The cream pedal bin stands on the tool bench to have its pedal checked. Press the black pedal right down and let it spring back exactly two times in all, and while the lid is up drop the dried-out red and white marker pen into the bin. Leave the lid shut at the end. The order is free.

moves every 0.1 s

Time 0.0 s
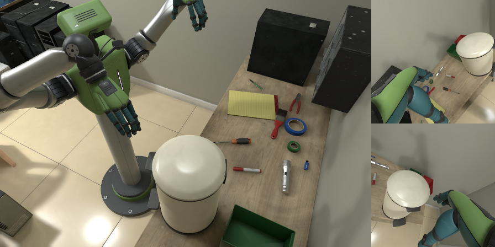C550 R454638372500600499573500431096t515488623i521606624m504606625r487607622l472604602e359625379 L500612464500600500428500569096t515512623i521394624m504394625r487393622l472396602e496620543

hold
Lm500502500
Li498500500m500519499r500511501l500502501
Li496500500m500544485r500542494l502524507
Li495500500m502555462r502563467l506554496
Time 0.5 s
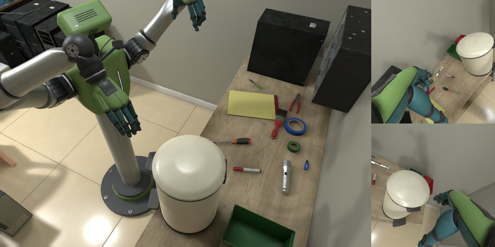C550 R454638372500600499573500432096t515488623i521606624m504606625r487607622l472604602e359625379 L500612464500600500428500569086t515512623i518395624m504429617r487424620l473412608e496620543

Lm502540457r503550448l507561468
Li498500500m502517470l505538455
Lm501504487l501511465
Lm500501494l500500486
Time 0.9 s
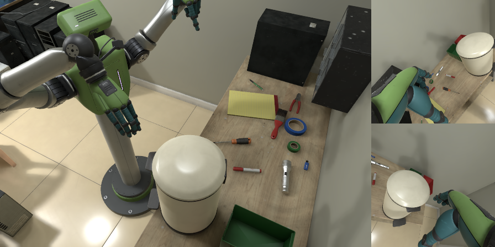C550 R454638372500600499573500431096t515488623i521606624m504606625r487607622l472604602e359625379 L500612464500600500428500569072t515512623i515395624m506457578r490460571l478462564e496620543

Li500501500m500500495r500499495l500498494
R499503499t500505501i500495501m500495500r500495500l500497502 L501503499t500494501i500506501
R498508499500499499500 L503507497500501499500t500489501i500511501
R495517497499498498500t500504501i500495501m500495500r500495500l500497502 L507516493501502498500t500488501i500514498r500500499
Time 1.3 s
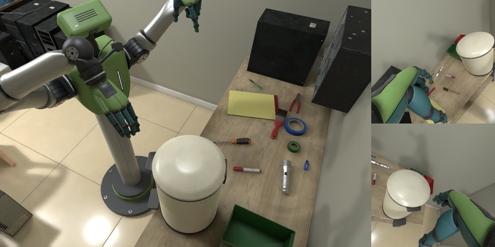C550 R453639372500600499573499432095t515492624i521601625m504602625r488602622l472602604e358626378 L500614463501600500428500569062t515506624i516402625m506456574r490459566l479461560e497621543

R492526495498497498500t500506500i500495500m500495500r500495500l500496502 L512525489502503497500t500490499i500514492
R489536493498497497500t500506500i500495500m500495500r500495500 L516534485502504497500t500490493i500513484
R487543491498496496500t500505500i500496500m500495500r500495500l500497501 L519541483502505496500t500487486i501511486
R485547491498495496500t500505500i500496500m500495500r500495500e468528487 L520544482502505495500t501489484i501510491e513517502
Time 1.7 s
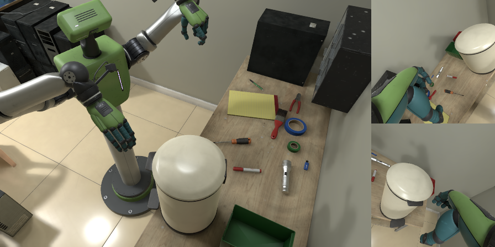C550 R448657368506600496577493437082t515499624i521595626m504596625r488596622l472597606e348636372 L508631457507600504433502574034t516488615i516422609m506456574r490460566l479461560e503627543

R485547491497495496500t500505500i500495500m500495500r500495500 L520544481502505495500t501490489i501504497
R486548492497495496500t500505500m500495500r500495500l500496502 L520544482503505495500t500495495i500504500
R488550491498495496500t500505500i500496500m500495500r500495500l501491504 L520545481503505495500t500497498i500502500
R491550492498495496500t500505500i500495500m500495500r500495500l501486503 L520544481502505495500i500501500
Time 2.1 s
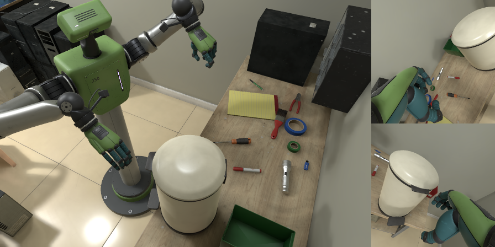C550 R443678364513599493581485443070t515505624i521589625m504589625r488589622l472591609e335649367 L518650449515599508439503579024t516481607i517427608m506456574r490460566l479461560e509635543

R494549493497495495500t500505500m500495500r500495500l501491502e479527497 L520544482502505495500t500496499i500503499m500500499r500500499l500500499e510515497
R497550494497495495500t500505500i500495500m500495500r500495500l500496500e482525498 L521545482502505496500t500498500i500500499m500500501r500501500l500501500e509514495
R499551494498495496500t500505500i500495500m500495500r500495500l500497500e488524498 L520544482502505496500i500502499m501500500r500500499e509515493
R503551495498495496500t500504500i500495500m500495500r500495500 L520545482502505495500i500499500m500500501r500500501e509515491
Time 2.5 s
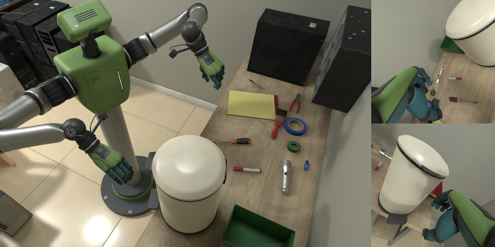C550 R443701362520597490584478451057t515511624i521583625m504583625r488583622l473582610e327661366 L527670441522597510446503584021t516479606i517429607m507456574r490460566l478461560e513641540

R507550496497495496500t500504500i500495500m500495500r500495500l500497500 L520545482502505495500i500499501e509514490
R510549497497495496500t500504500i500495500m500495500r500495500l500497500 L520544482502505495500
R512550497497495495500t500504500i500495500m500495500r500495500l500497500 L521545481502505495500
R515548498497496495500t500504500i500495500m500495500r500495500l500497500 L520544481502505495500
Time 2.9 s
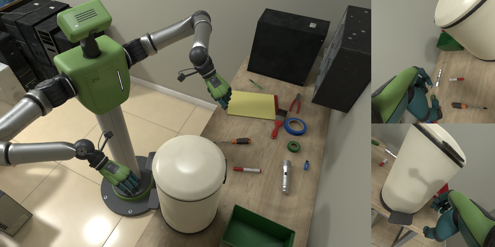C550 R447719360526596488586471457048t515515624i521577625m504578625r488578622l473579610e329670364 L535687434529595512452504588022t516479606i517428608m506456575r490460567l478461560e517648535

R517548499497496496500t500504500i500495500m500495500r500495500l500497500 L520545482503505495500
R517542499498495496500t500504500i500495500m500495500r500495500l500497500 L521544482502505495500
R515537499498496496500t500504500i500495500m500495500r500495500l500497500 L521545481502505495500e505514482
R511527499498497497500t500504500i500495500m500495500r500495500l500497500 L520545481502505495500e504514480
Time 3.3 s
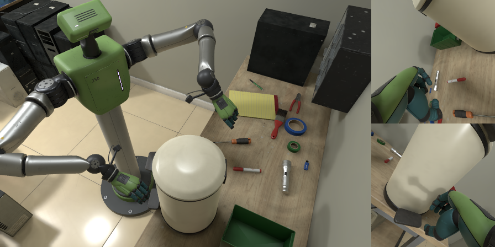C550 R455740360533593487586464465035t515520624i521570625m504570625r488570622l473575610e336680361 L546710425537592514460503592022t516479606i517428608m506456575r490460567l478461560e520655527

R507517500t500504500i500495500m500495500r500495500l500496500 L520544482502505495500e504516480
R504509500499499499500t500504500i500495500m500495500r500495500l500496500 L520545482502505495500
Rt500504500i500495500m500495500r500495500l500496500 L520544482502505495500
Rt500504500i500494500m500495500r500495500l500495500 L520545482502505494500
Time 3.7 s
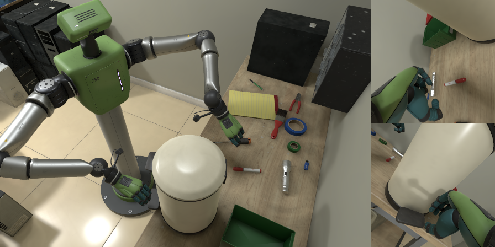C550 R457743360535593486587463466024t515525624i521564626m504564625r488564622l473570610e338683361 L555729417545588514468501595022t516479606i517428608m506456575r490460567l478461560e522663517

Rt500505500i500494500m500495500r500495500l500495500 L520544482502506494500
Rt500505500i500494500m500495500r500495500l500494500 L519542483502505495500
Rt500505500i500494500m500495500r500495500l500494500 L517536485501504496500
Rt500505500i500494500m500495500r500495500l500494500 L513527488501503497500
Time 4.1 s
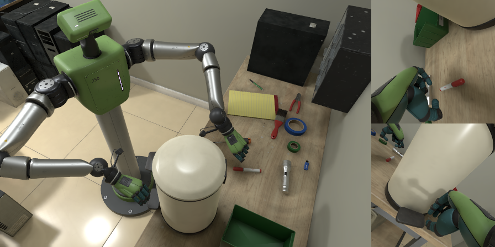C550 R457743360535593486587463466012t515531624i521556626m504558625r488558622l472562610e338683361 L563747411551585514475500597022t516479606i517428608m506456575r490460567l478461560e522672507

Rt500505500i500494500m500495500r500495500l500494500 L508516493500502498500
Rt500505500i500495500m500495500r500495500l500494500 L504508496
Rt499505500m500495500r500495500l500494500
Rt499505500r500497500
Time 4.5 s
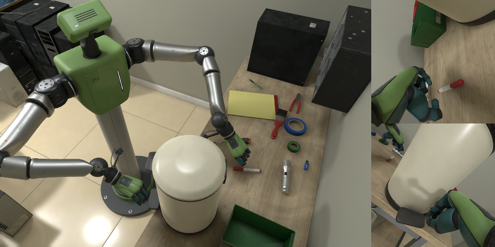C550 R457743360535593486587463466001t515536625i521552626m504552626r488552622l472556610e338683361 L564750409553584513476500597022t516479606i517428608m506456575r490460567l478461560e522675504

Rt500505500
Rt500505500
R502503501t501506498i500496498m500498499 L501502499
R505508503t501513495i499492497m500497498 L502506497
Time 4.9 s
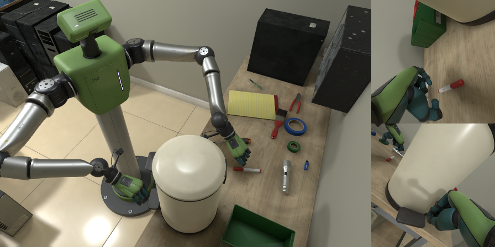C550 R457744361535593486587463466000t515541624i521551626m504550625r488551622l472553610e338683360 L565750409553584513476500597022t516479606i517428608m506456575r490460567l478461560e522676504

R510516505t502513495m500496498 L504514494500501500500
R516526508t501507497i500495498m500498499 L507523491
R516530507t501502499i500497499m500499500e513540502 L510530490500501500500
R510529505m501500500e501554508 L512534490500502500500
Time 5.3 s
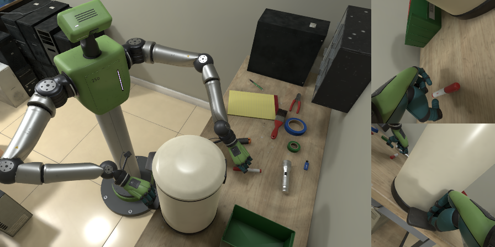C550 R463755364534593487587463466000t515541624i521551626m504549625r488551622l472553610e344693360 L568761405553584512477500597022t516479606i517428608m506456575r490460567l478461560e520682498

R502527502i500498499m500499500e494552513 L513531494
R499525500t500501500m500499500e493545514 L513525499
R499529500t502511496i499489496m500495498e495539514 L512519500
R500530499t504521489i498482492m501492495e498533513 L509513500
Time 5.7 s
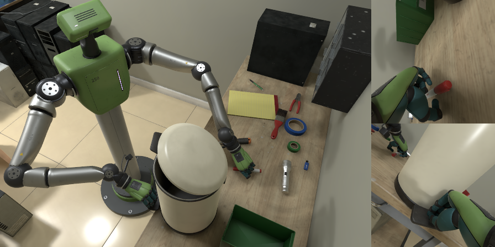C550 R464760364536592486586461467000t514547622i521553626m504551625r488551622l472553610e341711365 L573771405553584512478500598022t516479606i517428608m506456575r490460567l478461560e518690493

R499527499t504525486i498480491m501491495e500524510 L505507500
Rt505525487i499479491
Ri501478490
L500501499
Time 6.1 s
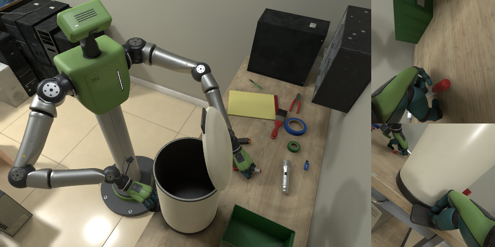C550 R464764364536592486586461467000t514548621i521553626m505551625r488551622l472553610e341717367 L574772405553584512478500598022t516479606i517428608m506456575r490460567l478461560e518691493

R499509501
Ri498479490
L500500500
Rt504521489i498481491 Lt500497500i500503500
R499506501t503516492i498484493m500493497 Lt501495500i501505500
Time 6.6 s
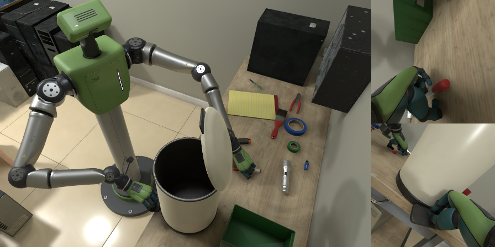C550 R464764364536592486586461467000t514548622i521553626m505551625r488551622l472553610e341717368 L574772405553584512478500598020t516478606i517429608m506456575r490460567l478461560e518691493

R499501501t503513494i499486494m500494498
R499493500t503510495i500487495m500495498 Li501505500
R500485500t503509496i501487495 Lt500498500i500505500
R500480500t502508497i498489496 Lt500498500i500505500
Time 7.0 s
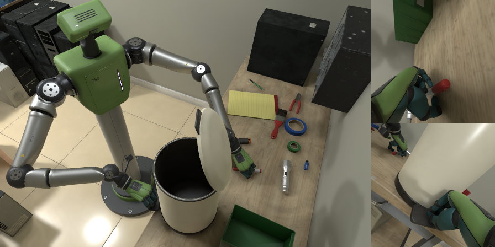C550 R464759364535593486586462466000t515547622i523552626m505550625r488551622l472553610e341715367 L574772405553584512478500598012t517473606i518436608m506456575r490460567l478461560e518691493

R500481500t502507497i498490496m500496498 Lt500497500i500505500
R500485500 Lt500497500i500505500
R500490500t502506498i498491497 Lt500497500i500505500
Rm500497499 Lt501496500i501505500
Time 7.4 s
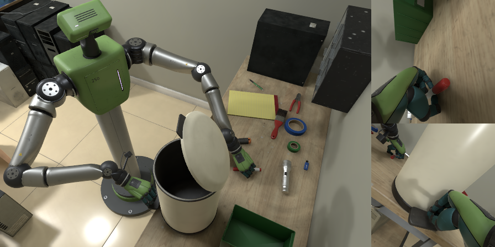C550 R463754364535593486586463466000t515546622i522553626m505550625r488551622l472553610e341712365 L574772405553584512478500598008t517470607i518440608m506457575r490460567l478461560e518691493

Rt501502499i499493497m500498499 Lt500499499i500502499m500500499r500500499
Rt501498501i500496499m499499500 Lt500497498i501504497m500500497r500500497l501499498
Rt501498500m499500500 L500500500t500496497i501506496
L499495500t500497498i501504497m500500497r500500497l501499497
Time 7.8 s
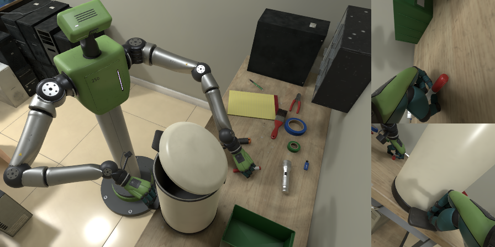C550 R464754364535593486586463466000t514544623i521552626m504550625r488551622l472553610e341712365 L574772405553584512478500598005t518468605i518440608m506456572r490460564l479461558e518691493

Rt500499500 L496487499t500501500i501503498m500500497r500500497
Ri500497499 L492476499i500502498m500500497r500500497l500500498
R500501500m501499500 L486467499m500500497r500500497l500500498
R500504500m501499499 L479461502498501501500t499498500i500503499m500500497r500499498l500500498
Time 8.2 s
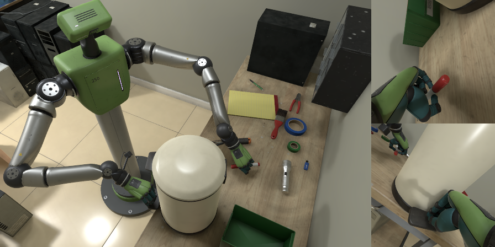C550 R464754364535593486586463466000t514543623i522551626m504550626r488551622l472553610e341712365 L569760404553584511479501598006t518470606i518440607m506456568r490460560l479460555e519684496

R500509500 L473458504496501503500i501504499l500499498
R500514500 L471458506495501504500t500497499m500499498r499499499
R500517500 L469458505495501504500i501505498m500499498r499499498l500499498
R499523500t501503499i500497499m500498499 L469459505495501504500t500497498i501506497m500499498e502475521
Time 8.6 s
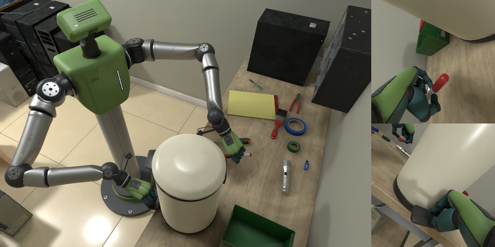C550 R463757364536592486586461467000t514546622i522552626m504551625r488551622l472553610e341714366 L556742406549587503480508598005t518468606i518440608m506455565r490459559l478459553e522674507

R500528499t501504498i500495498m500496499 L469459504495501505500i501507496m500500498r500499498l500499498e501476520
R500528499t502504498i499494497 L469459504495501505500t500497498m500500498r500499498
R499526499t502504499m500496499 L470459503496501504500
R499522499 L470459501496501504500r500499499
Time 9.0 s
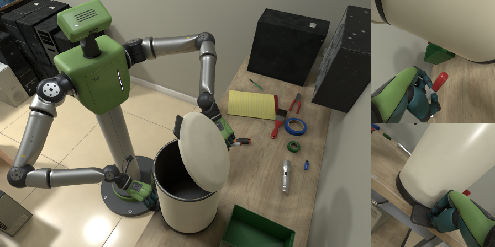C550 R464762364536592486586461467000t513545621i522550625m504550625r488551622l472553610e341716367 L542723408544590495481514597004t518467606i518440608m506455563r490458557l478458551e522664516

Rt502505499i499495498 L469458499495501504500
L469458498495501505500
L470457497495501504500t499499499
Rt503506499i499494498 L471457495495501504500t499499500i501506497
